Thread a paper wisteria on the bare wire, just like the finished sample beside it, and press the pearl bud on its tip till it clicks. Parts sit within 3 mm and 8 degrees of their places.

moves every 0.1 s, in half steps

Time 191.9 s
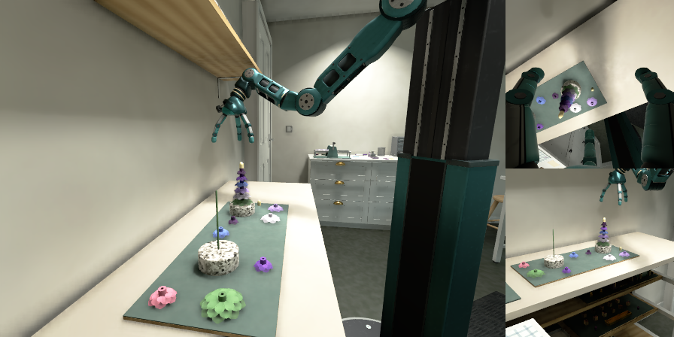C511 R481510480499600500594501535148t500416653i573542653m427542653e548478453

Rt500501500i499499500m501499500
Rt500503500i495497501m505497501
Rt500522506i484490505m516490505
Rt500524506i484490504m516490504
Rt500524505i483490504m517490504
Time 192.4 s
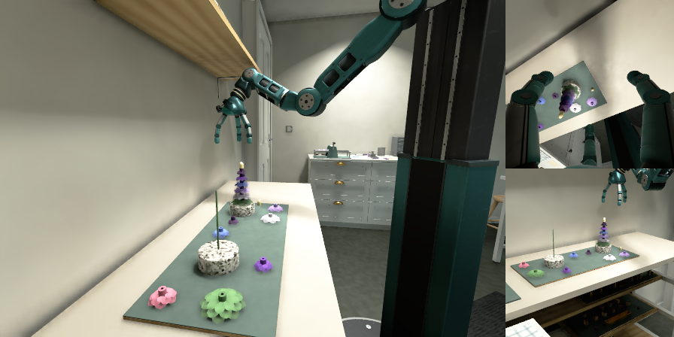C511 R481510480499600500594501535120t500434657i560535656m440535656e548478453

Rt500524502i483490502m517490502
Rt500520501i483490501m517490501
Rt500515499i483490500m517490500
Rt500509498i484491498m516491498
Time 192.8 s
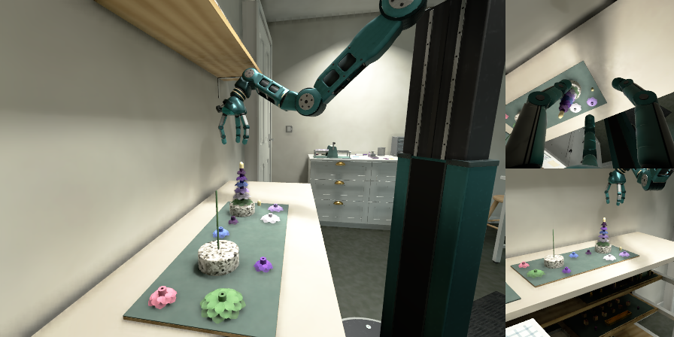C511 R481510480499600500594501535072t500459659i540523658m460523658e548478453

Rt500509497i484491497m516491497
Rt500509496i486492496m516491496
Rt500510495i488493496m516491495
Rm515491494
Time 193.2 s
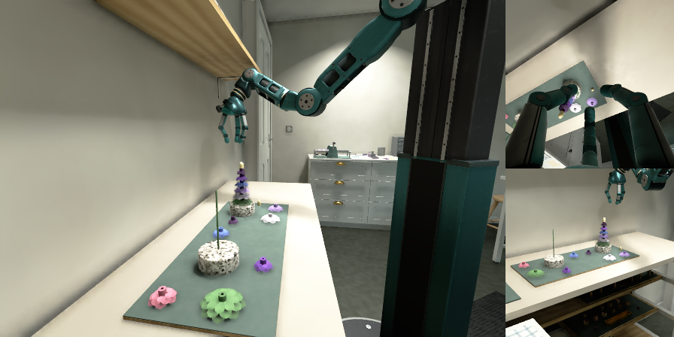C511 R481510480499600500594501535036t500471655i522513654m479512654e548478453

Rm510494496
R501500484m506497497
R503502463501498501500m506497497
R507508433506492503500m505497497
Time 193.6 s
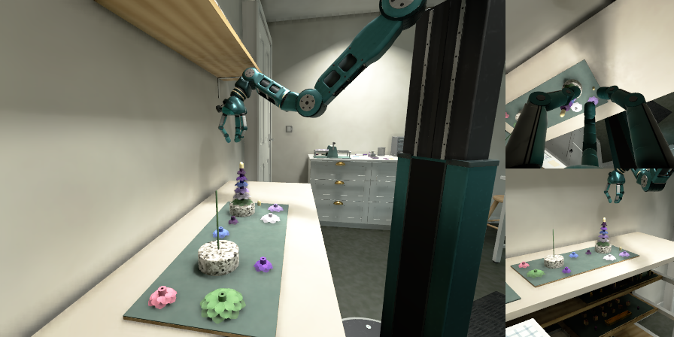C511 R481510477499600501594501535023t500474653i519511653m490506649e549480451

R509514408510482504500m505497497
R514518392513476507500m505497497
R514520390516474510500m505497497
R514522390516472513500m505497497
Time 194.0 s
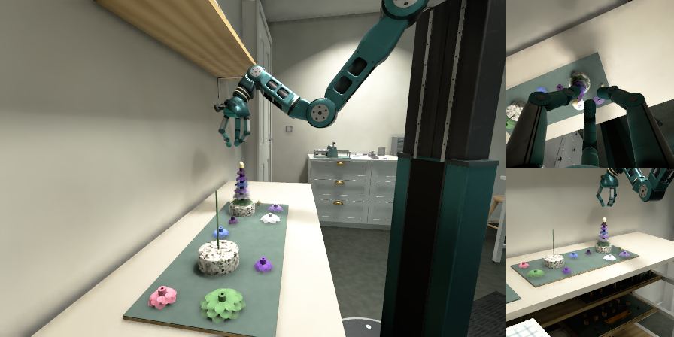C511 R483513456493599509587502549018t500474653i519511653m496502646e555490438

R514522392516470513500m505497496
R512524394514468514500m505497496
R512524397514468514500m505497496
R512524400513468515500m505497496
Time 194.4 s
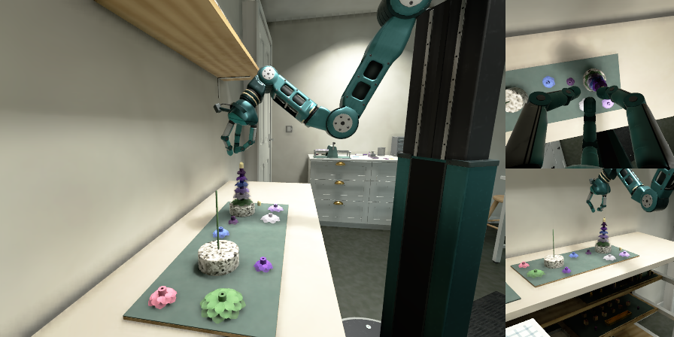C511 R485518437481597517575503566015t500475653i519511653m501499642e566497425

R511522401513468515500m505497496
R511524404511468517500m505497496
R509524405510468518500m505497496
R509524408507468518500m504497496
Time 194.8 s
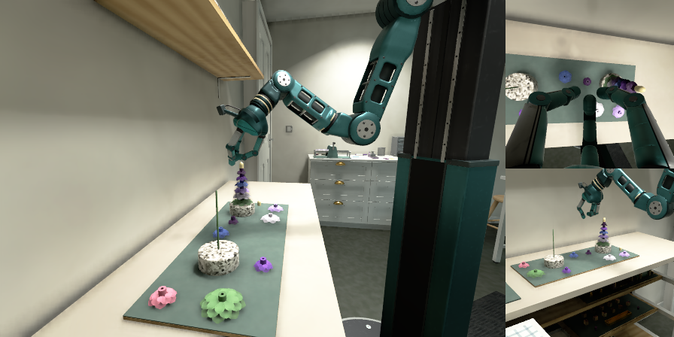C511 R488523413463591520555504583020t500475653i519511653m508496637e577501419

R508524407507468518500m504498495
R508524407506468520500m504498495
R507524405504468521500m504498495
R505526404504468521500m504498495
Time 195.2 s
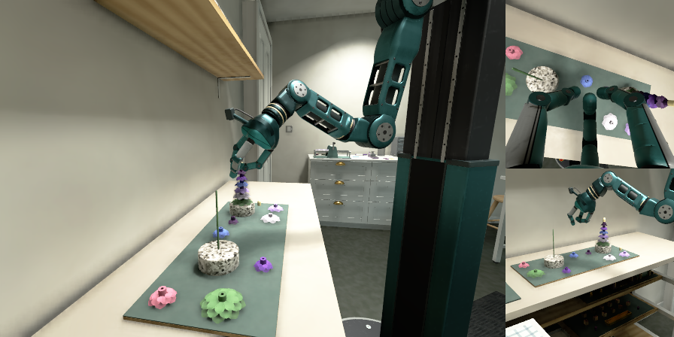C511 R489528394447584514534506594024t500474653i519511653m512493631e586503416

R505526401504468521500m504498495
R505526401502468521500m504498495
R502526398499468521500m504498495
R501526397499468521500m503498495
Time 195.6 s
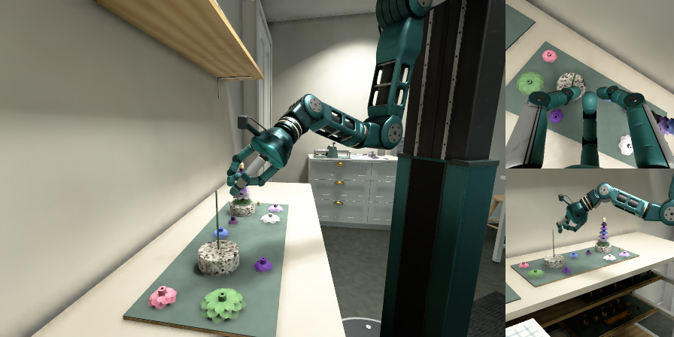C511 R490533372433574502511507599027t500475653i519511653m517490625e589503415

R499526395499468521500t500501500
R499526395499470518500t500502499m501499497
R497524398496474516500m501500498
R497516412496480513500m501500498
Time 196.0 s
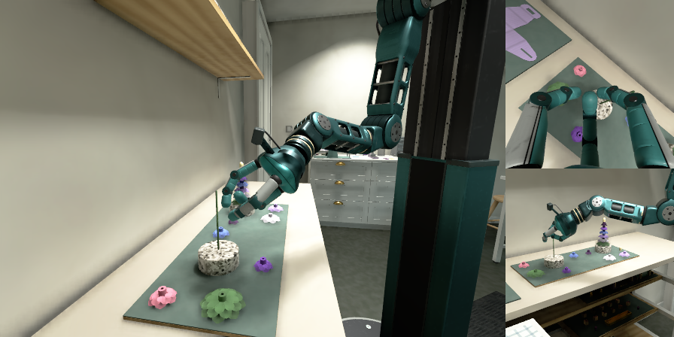C511 R489538350425564486489508599028t500476652i519511653m519489621e586503411

R498510436497488508500t500501499m500500498
R500506463499492504500t500500499m500500498
Rm500500498
Rm500500498
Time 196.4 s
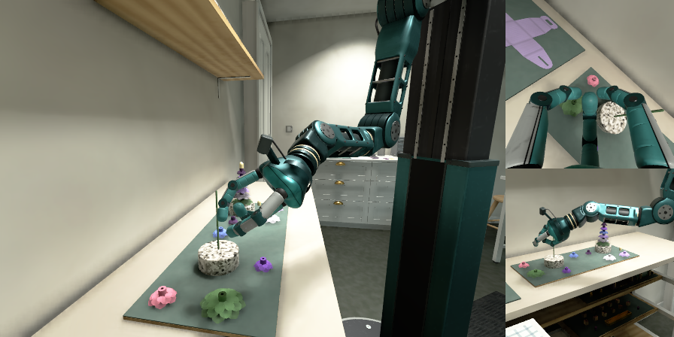C511 R489540340423561481482508598028t500477651i519511653m519489619e584502408

R499498501499500499500m500500498
Rt500500499m500500498
Rm500500497
hold
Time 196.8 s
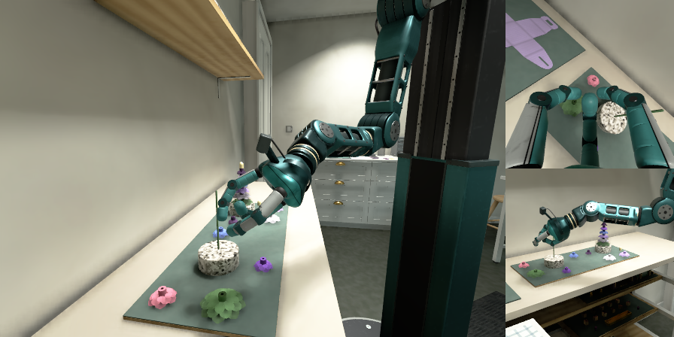C511 R489539341423561481482509598028t500477650i519511653m519489616e584502408

Rt500501499m500500497
Rt500502499m500500497
R500506500
R500518500t500502499m500500497e500516500
R500532500m500500497e500534500
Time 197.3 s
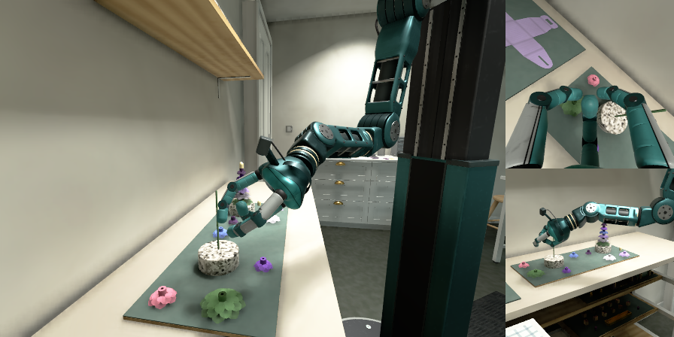C511 R489541341423561481482509598027t500479649i519511653m519489611e584503408

R500546500t500501499e500544500
R500552500t500501499m500500497e500544500
R500550500e500544500
R501546499t500501499m500500497e500544500
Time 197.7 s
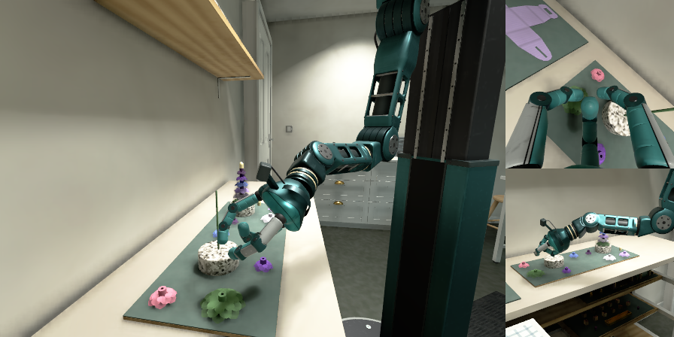C511 R489551341423561481482509598026t500480647i519511653m519489608e584512408

R500544500t500501499m500500497e500544500
R500544500t500501499e500544500
R500542500t500501499m500500498e500544500
R500538500t500501499m500500498e500544500
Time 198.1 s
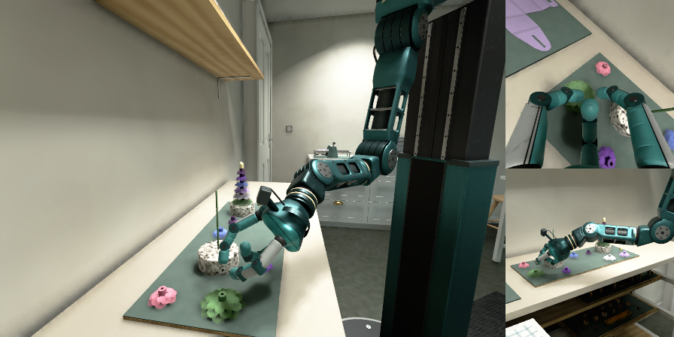C511 R489560341423561481482509598025t500481646i519511653m519489605e584521408

R500528500t500501499m500500498e501542501
R500514500t500501499m500500498e501526501
Rt500501499m500500498
Rt500501499m500500498
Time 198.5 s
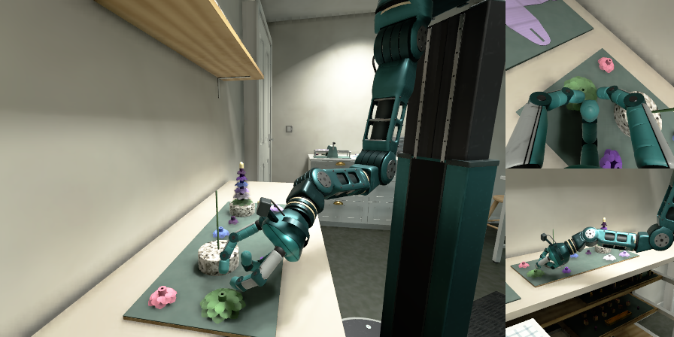C511 R489564340423561481482509598024t500483645i519511653m519489603e584527408

Rm500500498
Rm500500498
Rm500500498
Rm500500498
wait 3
R494508492
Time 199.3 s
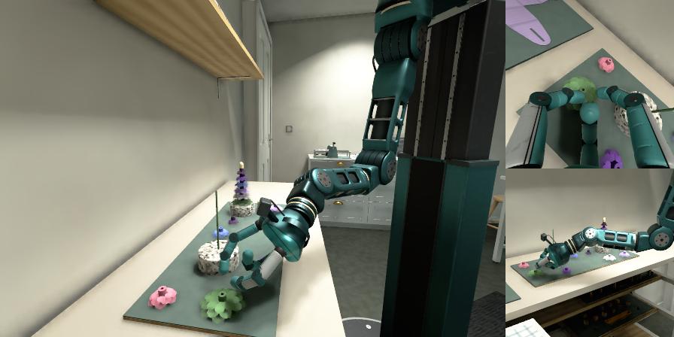C511 R489564340423561481482509598023t500483644i519511653m519489600e584527408

R489518483
R487522482
R489520489
R491516494
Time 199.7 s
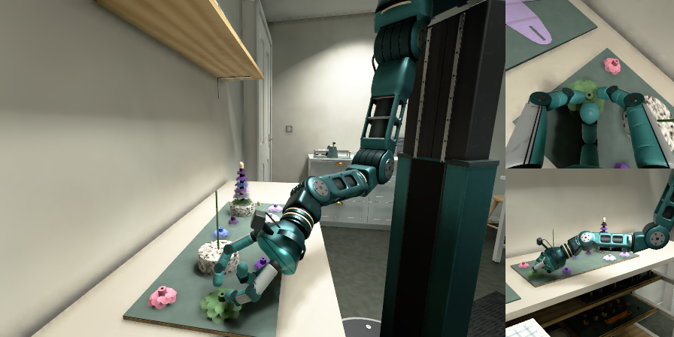C511 R486569337423561481482509598023t500483644i519511653m519489600e580526405

R496510499
R500506503
R500504503
hold
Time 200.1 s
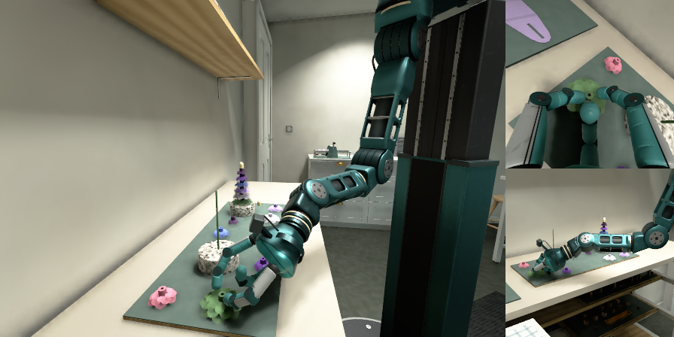C511 R486570337423561481482509598023t500483644i519511653m519489600e580526405

hold
Rt500501499i497498501
Rt500500499
Rt500499499
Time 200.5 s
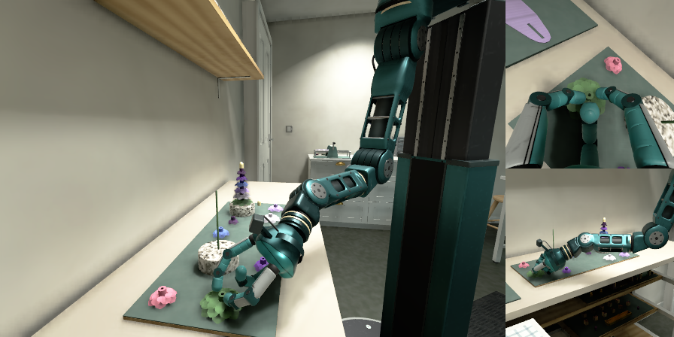C511 R486570337423561481482509598021t500484643i517510654m519489600e580526405

Rt500499500i496498500
Ri496497499
Rt500501501i495497499
hold
